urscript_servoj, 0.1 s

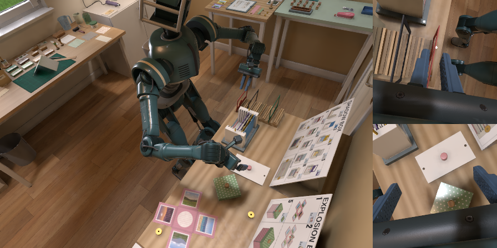R joints 52 47 -24 81 -92 101 -54, 529 -302 193, 14 56 -82, 97 -24 -1, 110. L joints 48 56 -47 125 -88 81 -29, 361 134 147, -2 -52 -85, -100 -1 3, 18. Torso joints 396. Base. Camera 729 -748 1011, -44 46 -77, 81 58 -12
servoj([0.9108, 0.8191, -0.4117, 1.4163, -1.6097, 1.7549, -0.9491]) # right
rq_move(0) # right
servoj([0.8406, 0.9737, -0.8122, 2.1840, -1.5291, 1.4177, -0.5096]) # left
rq_move(214) # left
set_torso([0.396])
set_base([0.000, 0.000, 0.0000])

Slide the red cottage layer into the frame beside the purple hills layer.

servoj([0.7937, 0.9803, -0.8328, 2.1782, -1.5692, 1.3791, -0.5386]) # left
set_base([0.000, 0.000, -0.0001])
